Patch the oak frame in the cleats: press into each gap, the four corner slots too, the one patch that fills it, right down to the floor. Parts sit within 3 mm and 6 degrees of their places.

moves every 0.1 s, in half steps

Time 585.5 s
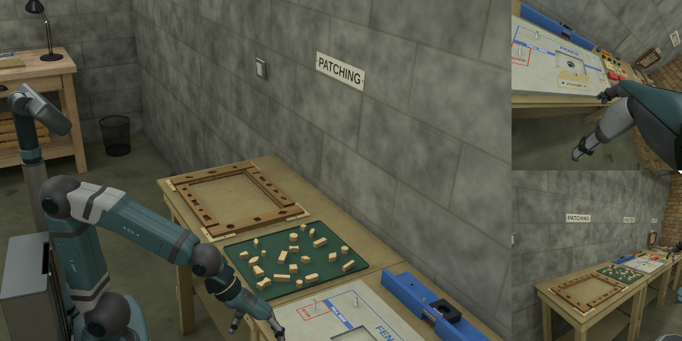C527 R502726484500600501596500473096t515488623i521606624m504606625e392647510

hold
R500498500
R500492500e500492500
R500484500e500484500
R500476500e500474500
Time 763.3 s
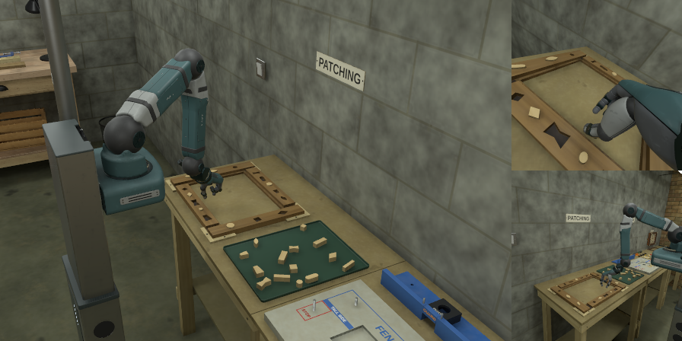C527 R460750691481595526581500558014t515526624i515567625m506544574e450613660

R598498419495526497500
R592500413495526497500
R587500407495526497500
R579500404495526497500
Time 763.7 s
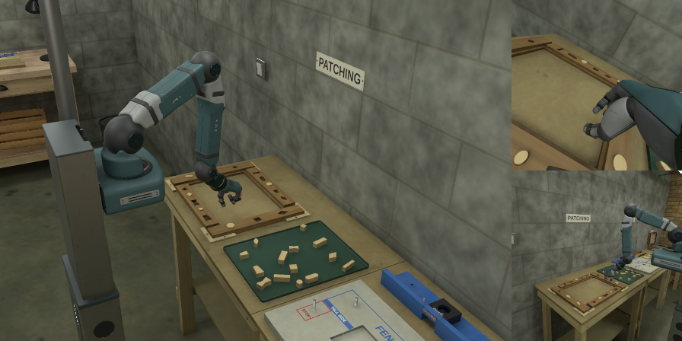C527 R479750674488596525591500542014t515526624i515567625m506543574e464612649

R573500402495526497500
R569500397494526498500
R562500394494526498500
R554502391494526498500
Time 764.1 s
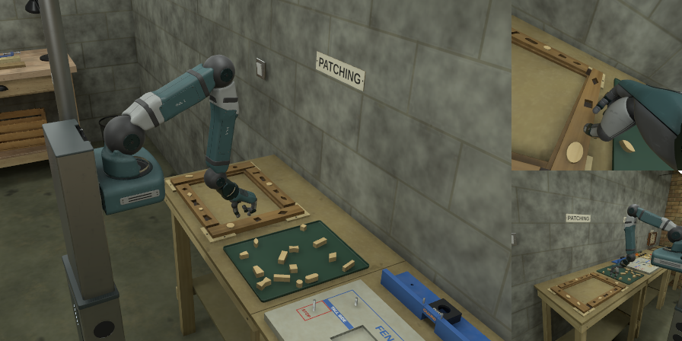C527 R491750657493597524596500527014t515526624i515567625m506543574e475611635

R547504391494526498500
R540504394494526498500
R534502399496524499500
R523502421496518499500
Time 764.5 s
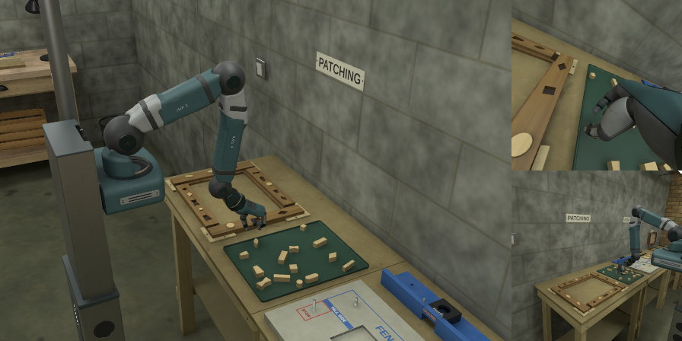C527 R501750633498598521600500507014t515526624i515567625m506543574e482612620

R512500448496510499500
R504500473498506499500
hold
hold
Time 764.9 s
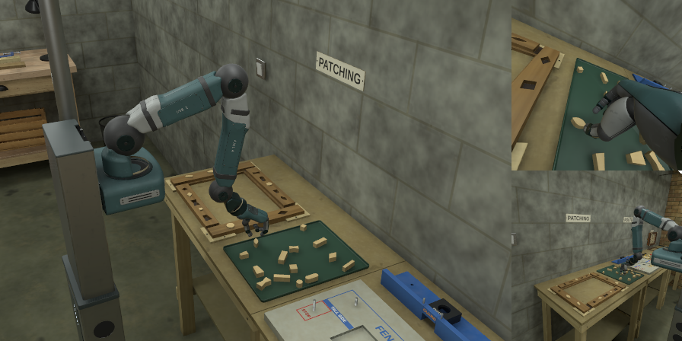C527 R503750627500598520600500501014t515526624i515567625m506543574e484612615

R501500498
hold
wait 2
R500504507500498500500
R500508514500494500500
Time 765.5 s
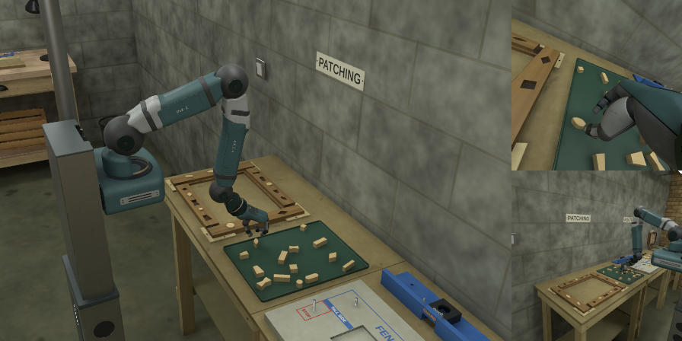C527 R503751627500598520600500502014t515526624i515567625m506543574e484612615

R499518519499494502500
R500526517500494500500
R499534512
R498534503
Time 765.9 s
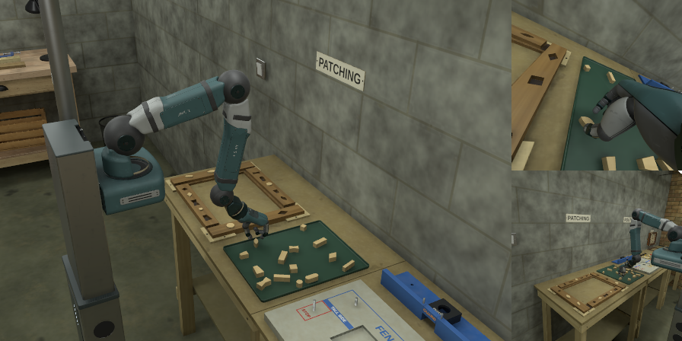C527 R502757630499598520600500505014t515526624i515567625m506543574e485617618

R500528500
R500518500
R500508500
hold
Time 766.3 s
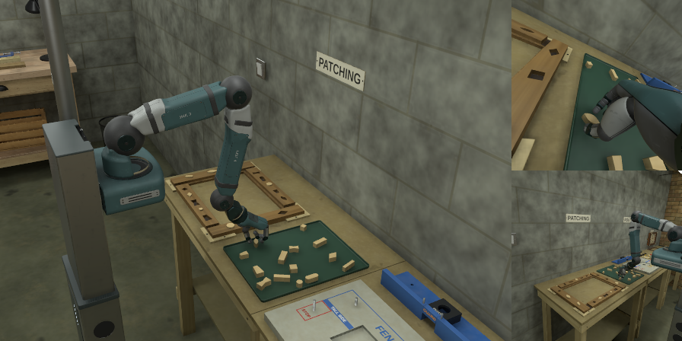C527 R503760630499598520600500505014t515526624i515567625m506543574e487622619

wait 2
Rt500504500i500497500
hold
Rt500504500i500497500
Rt500504500i500496500
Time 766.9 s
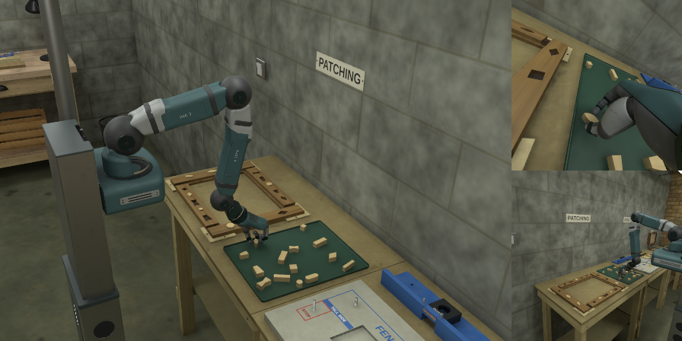C527 R502760630499598520600500505009t515530624i515564625m506543574e487622618

hold
Rt500503500i500496500
Rt500503500i500496500
Rt500499500i500499500
Rt500503499i500497499m500500499
Rm500500497
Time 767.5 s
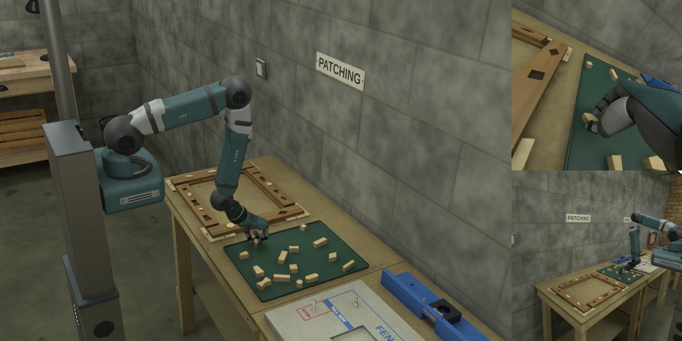C527 R502760630499598520600500505005t515532624i515561625m506543574e487622618

Rt501505499
Rm500500497
Ri500497499m500500497
Rt500503499
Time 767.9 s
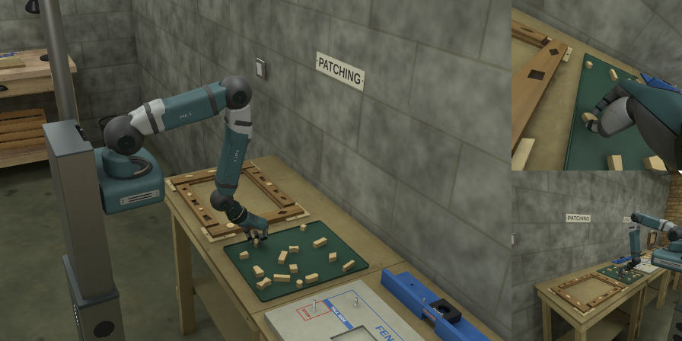C527 R502760630499598520600500505004t515533624i515561625m507544570e487622618

hold
hold
R500502500497496500500
R502502501493490500500
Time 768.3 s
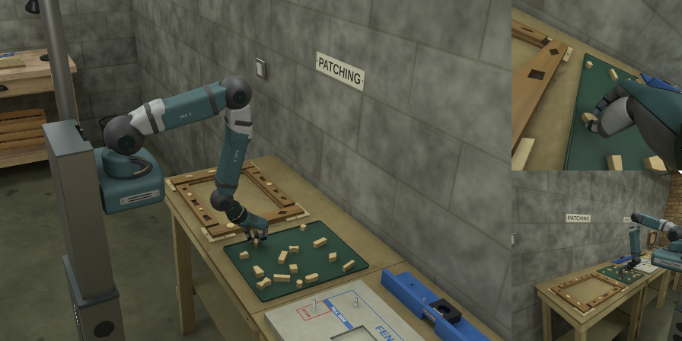C527 R502760630499598519600500506004t515533624i516560625m507544569e487622619

R500500503487482498500
R500500503482474497500
R499500504478468497500
R499500504476466496500
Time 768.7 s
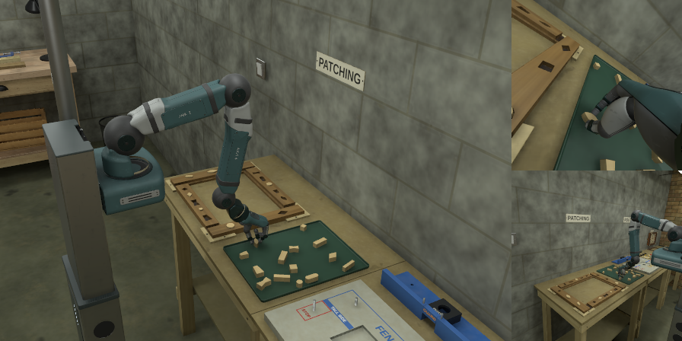C527 R502760630499600507597500523004t515533624i516560625m507544569e486620619

R498500506480468493500
R498502506481470492500
R498502503485476494500
R499500502491484496500
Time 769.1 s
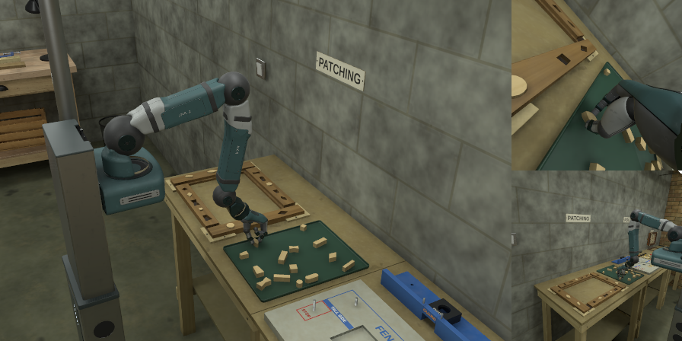C527 R502760631503600495591500541004t515533624i516560625m507544569e485620621

R500492500
R500484500
R500476500
R500472500
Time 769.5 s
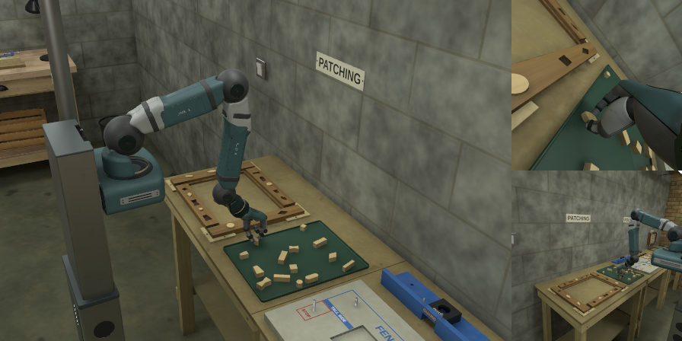C527 R502757630504600492589500545004t515533624i516560625m507544569e484617621

R500480500
hold
hold
hold
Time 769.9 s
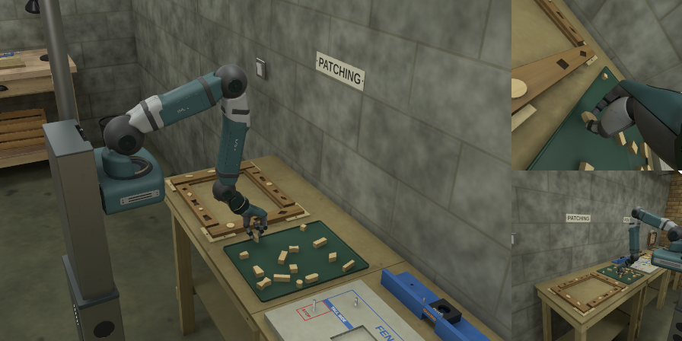C527 R502755631504600492589500545004t515533624i516560625m507544569e483614621

R509484511500498500500
R521470526500496500500
R539470552502494501500
R551484574503492502500
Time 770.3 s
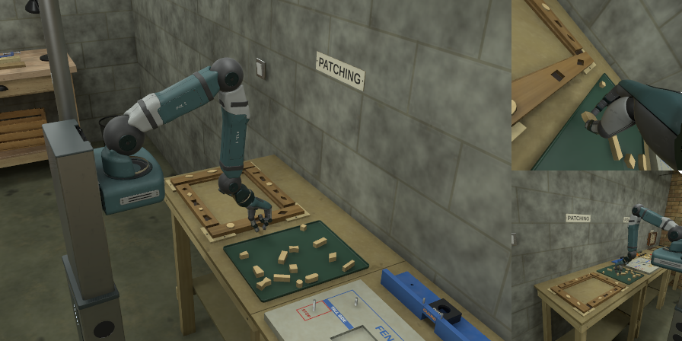C527 R508750638504600493588500548004t515533624i516560625m507544569e480610622

R558494592503490502500
R558498599503488502500
R555498607503488502500
R550498610503488502500
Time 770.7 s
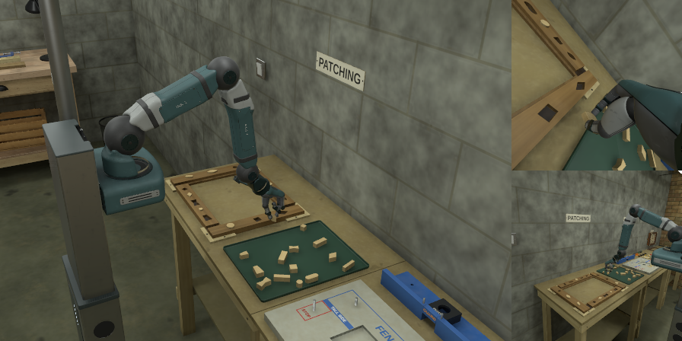C527 R519750658503600495583501555004t515533624i516560625m507544569e477611630

R545500614504488501500
R539500615504490501500
R534498619504490501500
R530498621503490502500
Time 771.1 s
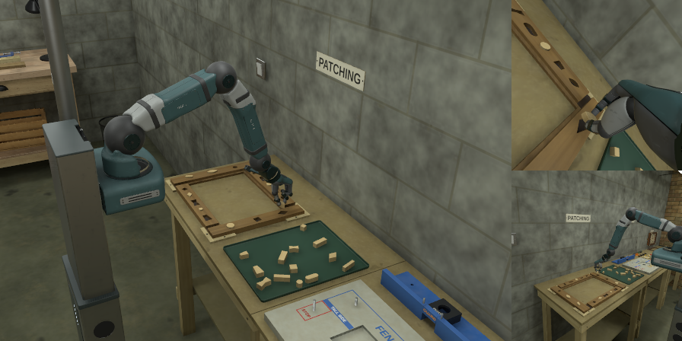C527 R527750679502600497580500561004t515533624i516560625m507544569e475617639

R524500619503490502500
R519500613504490501500
R511506583503492500500
R505510552
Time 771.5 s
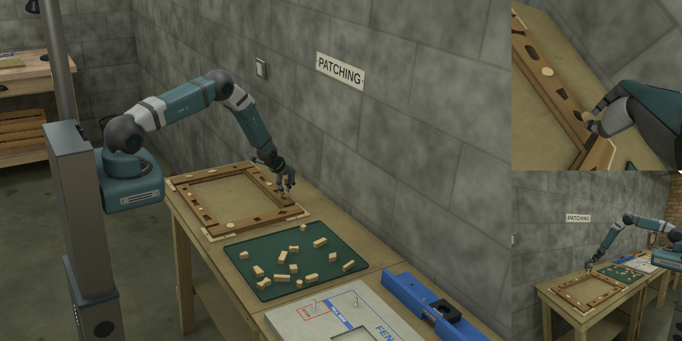C527 R531751702500600498575501566004t515533624i516560625m507544569e472626647

R501514523
R500512507
R499508502
hold
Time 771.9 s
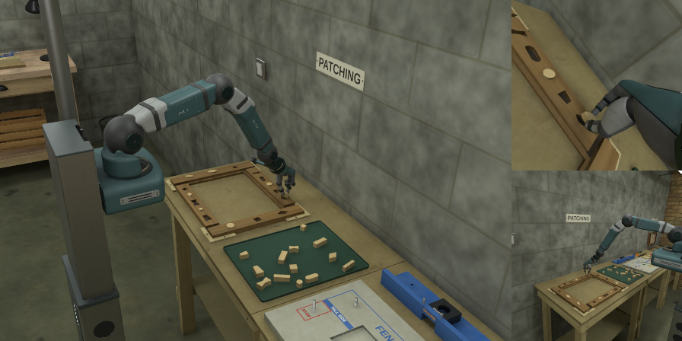C527 R531753704501600499575500566004t515533624i516560625m507544569e472629648

hold
R500500497500500500500
hold
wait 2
R495504504500498500500
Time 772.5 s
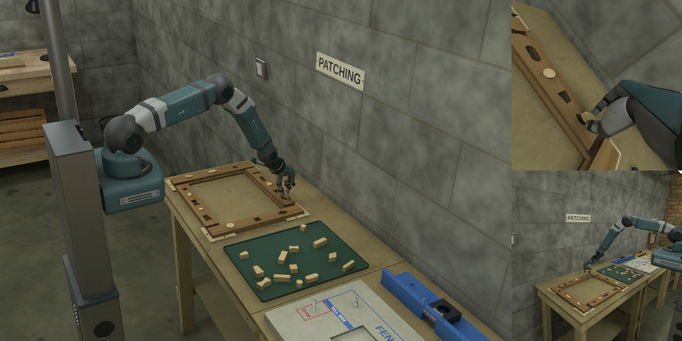C527 R531753704501600499575500566004t515533624i516560625m507544569e472629648

R493510507
R494512505
R497512500
R500508500
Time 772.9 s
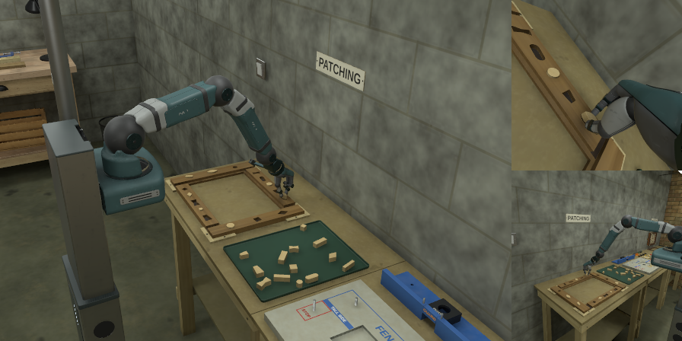C527 R530755705501600499574500567004t515533624i516560625m507544569e472631649

R500506500
hold
R500502497
hold
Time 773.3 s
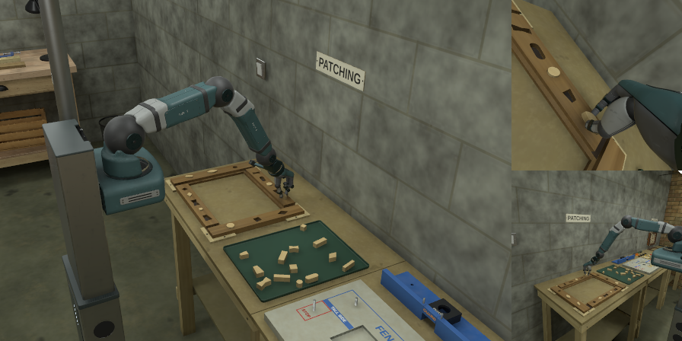C527 R530756705501600499574500567004t515533624i516560625m507544569e472632649

R502502497
hold
hold
hold
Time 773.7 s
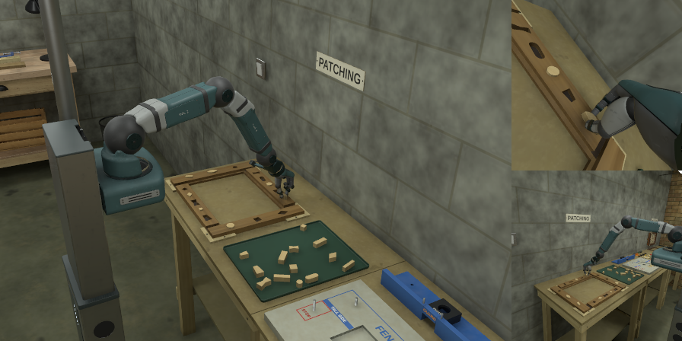C527 R530756704501600499574500567004t515533624i516560625m507544569e472632649

R500502500
hold
hold
R498502499
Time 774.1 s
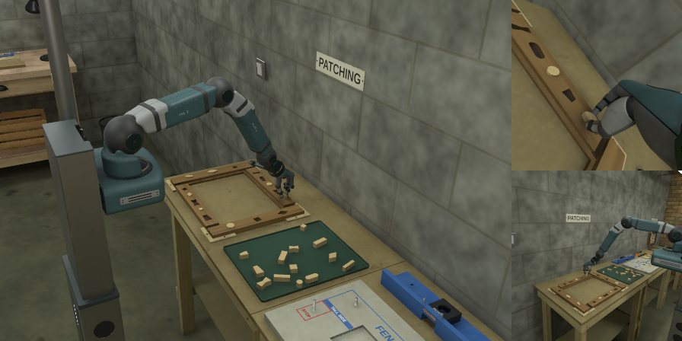C527 R530756705501600499574500567004t515533624i516560625m507544569e472632649

hold
hold
hold
R500500500
R500498500
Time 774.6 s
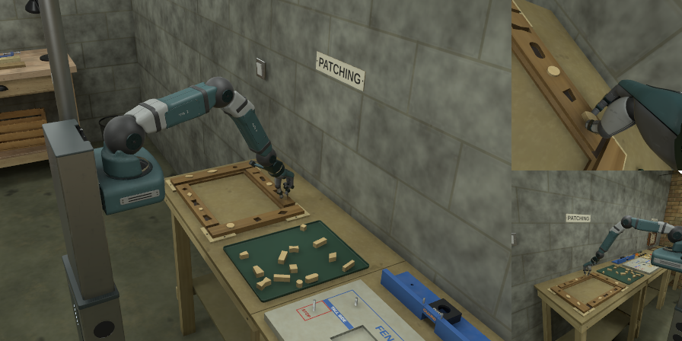C527 R530756705501600499574500567004t515533624i516561625m507544569e472632649

R499498502
hold
R499500502
hold
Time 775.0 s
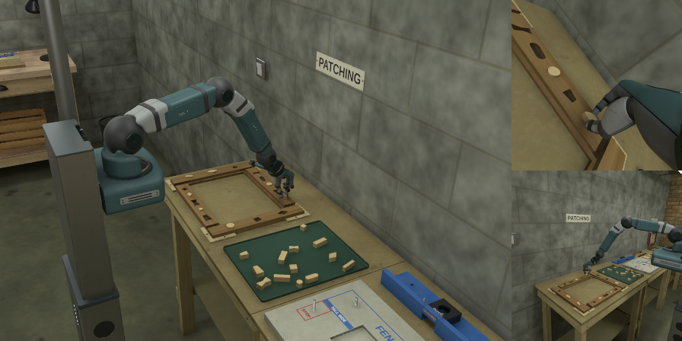C527 R530756705501600499574500567004t515533624i516561625m507544569e472632649

hold
R498502499
hold
R500502500
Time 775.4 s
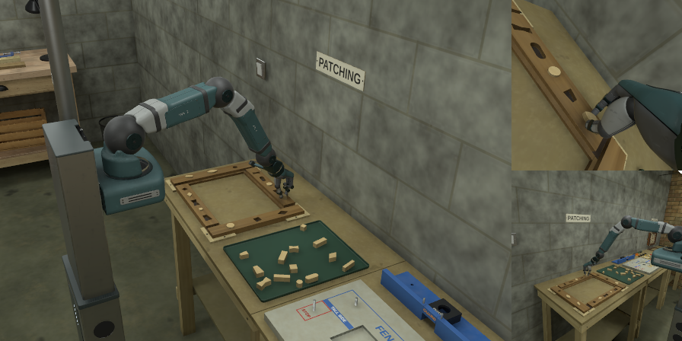C527 R530756705501600499574500567004t515533624i516561625m507544569e472632649

R501502498
R501502498
hold
hold
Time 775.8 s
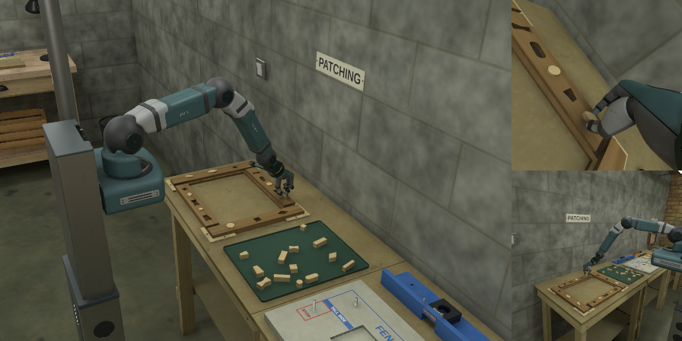C527 R530757705501600499574500567004t515533624i516561625m507544569e472632649

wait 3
R500502500
R500504500
hold
hold
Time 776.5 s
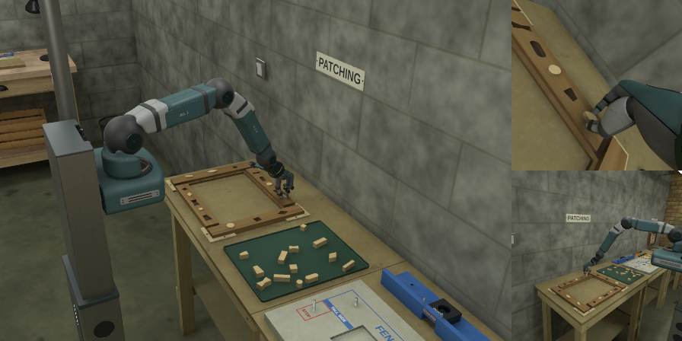C527 R530757705501600499574500567004t515533624i516561625m507544569e472633649

R500500500
hold
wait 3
Rt500501500i500498500
Rt499500500i500499500
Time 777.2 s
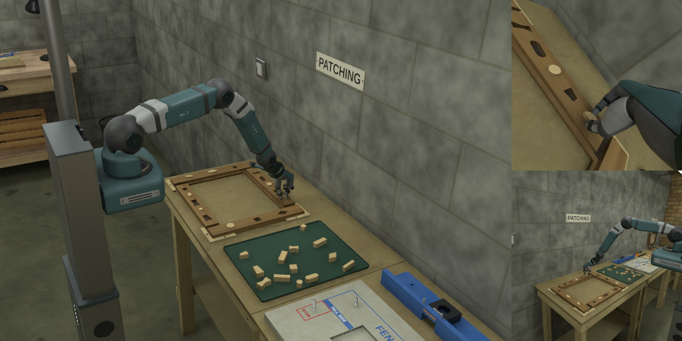C527 R530757705501600499574500567004t515533624i516561625m507544569e472633649

Rt500498500i500502500
Rt500496500i500504500
Rt500495500i500505500
Rm500500501
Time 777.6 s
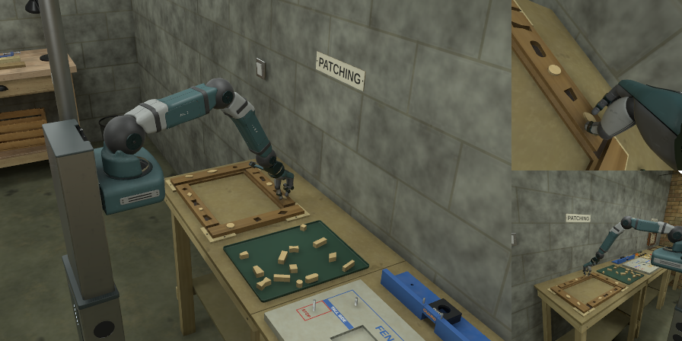C527 R530757705501600499574500567008t515530624i516563625m507544569e472633649

Rt500497500i499503500m500500502
Rt500498500
Ri500502500m500500502
Rm500500502
Rm500500502
Rm500500502
R500498500m500500502
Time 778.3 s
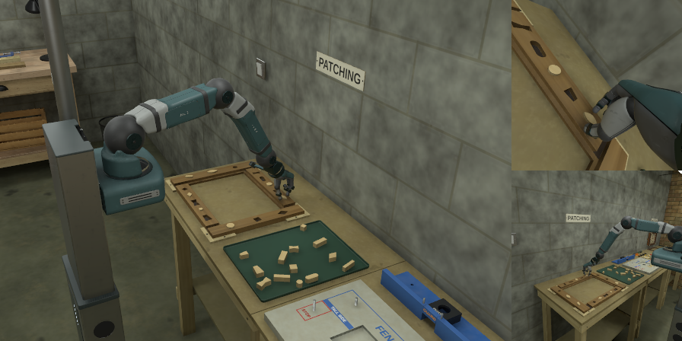C527 R530757705501600499574500567015t515526624i515568625m507544573e472633649

R500494500
R500486497
R498480496
R490480490
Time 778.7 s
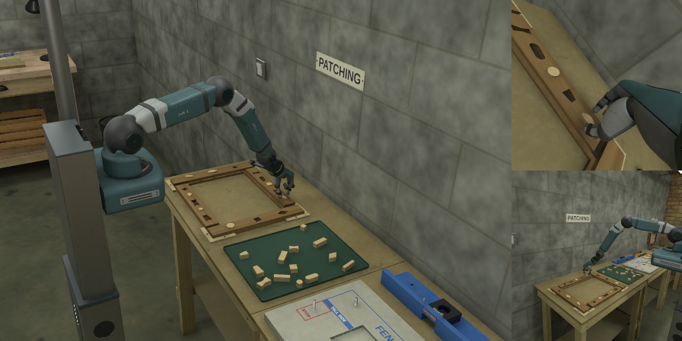C527 R530755704501600499574500567015t515526624i515568625m507543574e472631649

R478488482
R476500478
R486510488
R496516495
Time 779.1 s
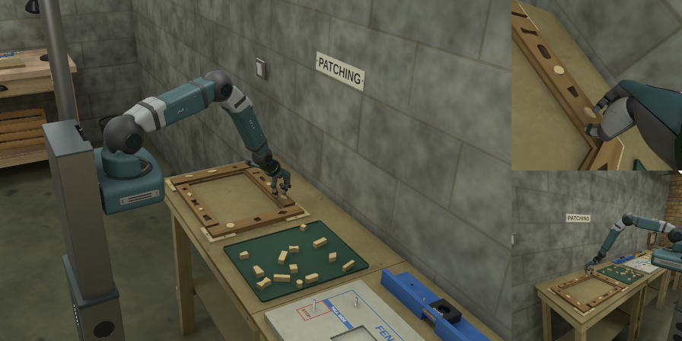C527 R526754701501600499574500567015t515526624i515568625m507543574e471627648

R500516500
R502510501
hold
R498504499
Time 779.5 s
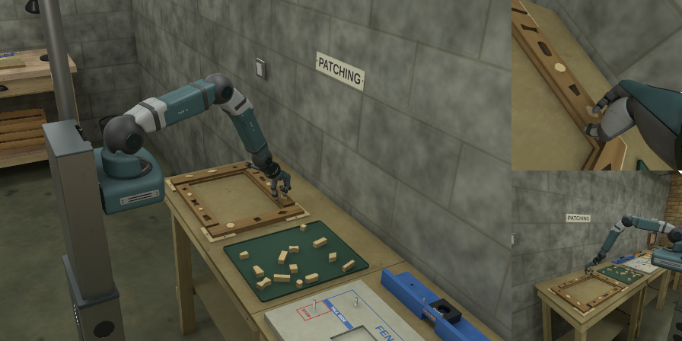C527 R526756701501600499574500567014t515526624i515568625m507543574e472629649

hold
hold
R502488497t500487500i499515500
R507472490498500499500t500482500i499523499
R524466468497500498500i500518499
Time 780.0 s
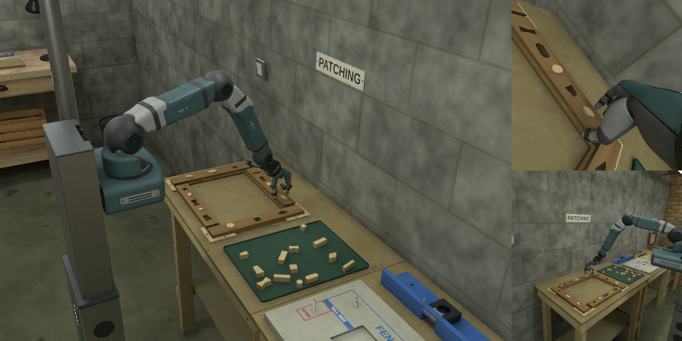C527 R527753700502600499574500567035t515514624i514584625m507544574e472627648

R539472444493502495500i500506500
R556484420492502494500
R565494404490502490500i500497501
R565500392490502490500
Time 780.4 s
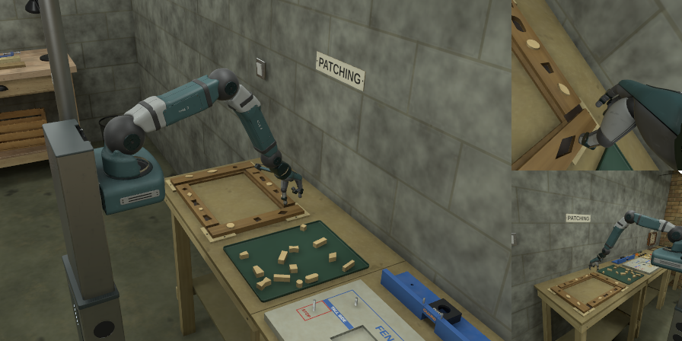C527 R539750683507599493575500566041t515508624i515586626m507544574e476623640

R561500389490504490500
R556500385490504490500
R551500382487504491500
R545502380487502491500
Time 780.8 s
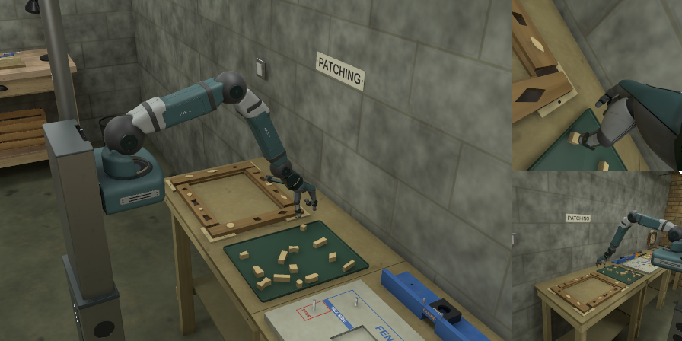C527 R550750660513598485577500564041t515508624i515585626m507544574e482622629

R542504380488504489500
R535504383488504489500
R531504390489504492500
R521502414490502493500
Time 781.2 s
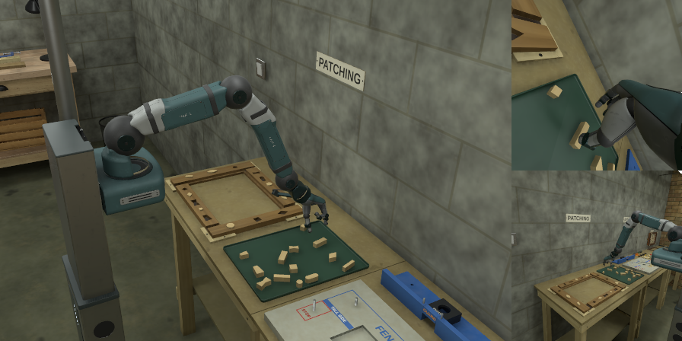C527 R557750637519595477579500562041t515508624i515585626m507544574e487621618

R510502444493502495500
R505500472
hold
hold
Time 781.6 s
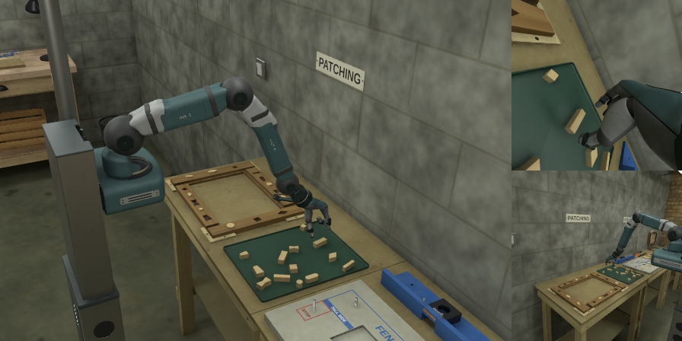C527 R558751632520595475579500562041t515508624i515585626m507544574e488621614

hold
hold
R500504497
R498510499
R500522500
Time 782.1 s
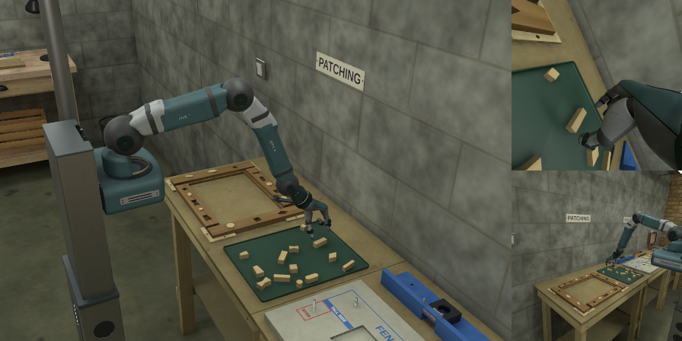C527 R558752632520595475579500561041t515508624i515585626m507544574e488622614

R500530500
R500534500
R500532500
R500524500
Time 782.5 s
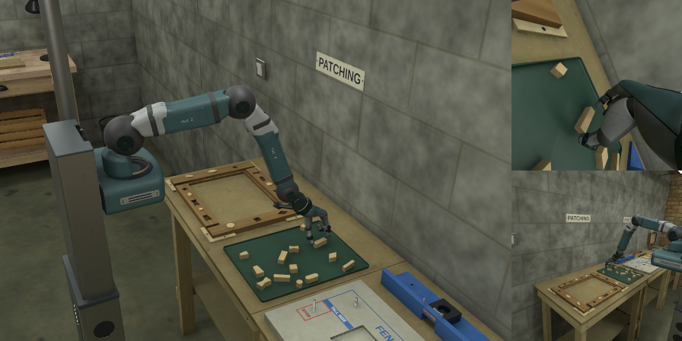C527 R558759632520595474579500561041t515508624i515585626m507544574e489628615

R498516499
R500506500
hold
hold
Rt500505501i500496500
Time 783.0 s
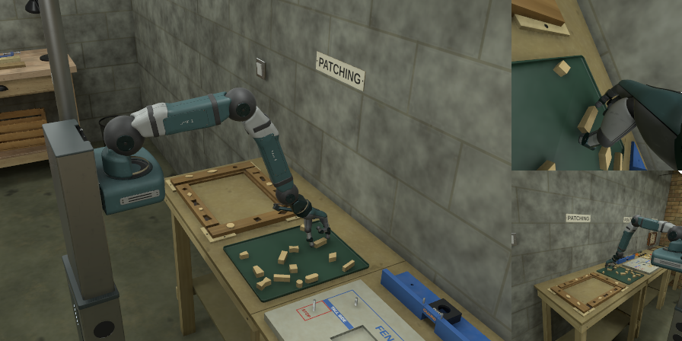C527 R558760632520595474579500561041t515508624i515585626m507544574e490630615

hold
hold
Rt500503500i500496500
Ri500495500
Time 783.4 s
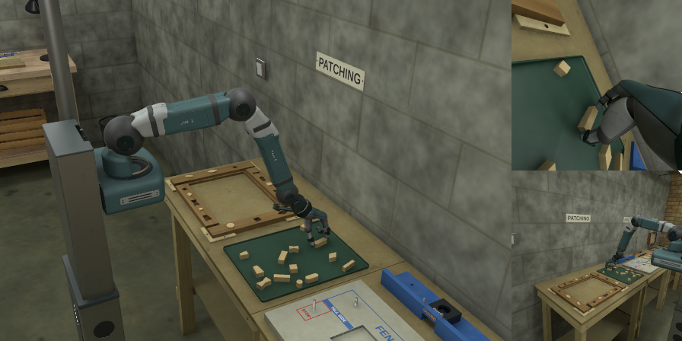C527 R558760632520595474579500561033t514513625i515580626m507544574e490630615

Rt500502500i500495500
Rt500499500i500499500
Rt501503499i501497499m500500499
Rt501504499m500500497
Rt501505499i501496499
Ri500496500m500500497
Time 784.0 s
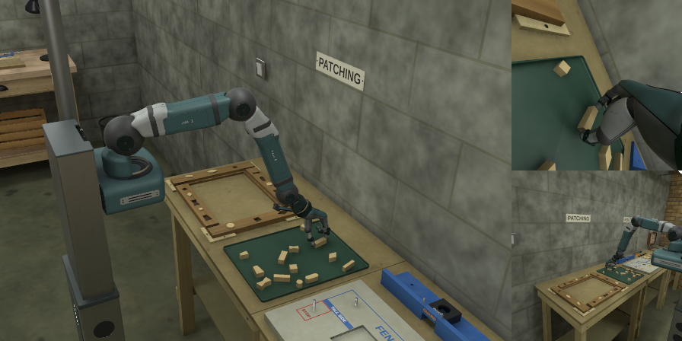C527 R558760632520595474579500561032t515514624i516578625m507544572e490630615

Rt500504500m500500497
hold
hold
R500502500503504502500
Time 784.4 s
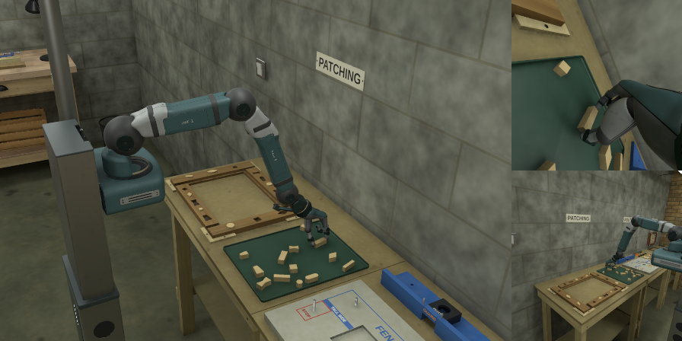C527 R558760632520595474579500561032t515514624i515578625m507544569e490630615

R501502498507510505500
R502500497511518508500
R502500497516524511500
R504500498521530512500
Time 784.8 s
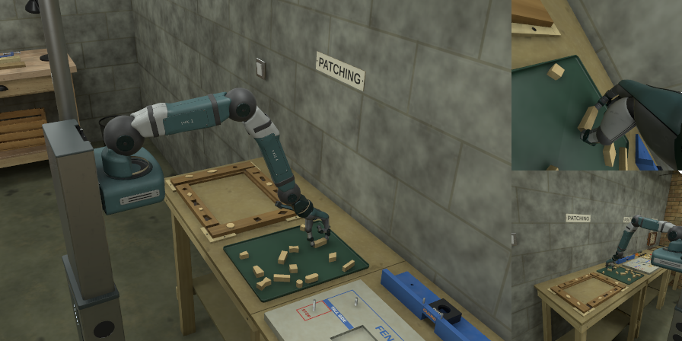C527 R558760631512597480585500552031t515514624i515578625m507544569e490630614

R503500495522532510500
R503500495522532510500
R502502497523532509500
R502502497523532506500
